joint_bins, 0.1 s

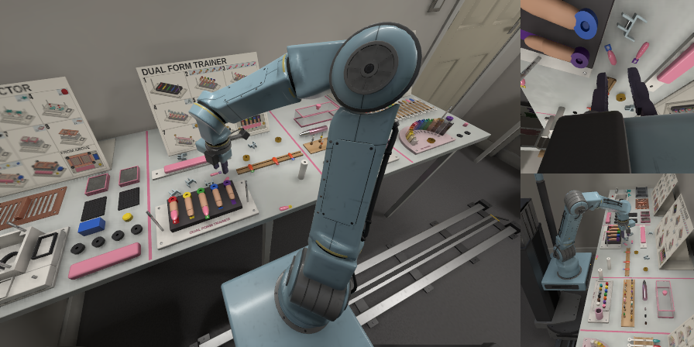R joints 45 25 77 118 -48 70 -96, 430 103 66, 0 -1 -100, 83 55 0, 27. Torso joints 297. Base. Camera 13 154 502, 61 -25 -75, -38 -92 0

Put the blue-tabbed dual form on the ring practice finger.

128 131 127 130 125 124 125 95 128 128 128 128
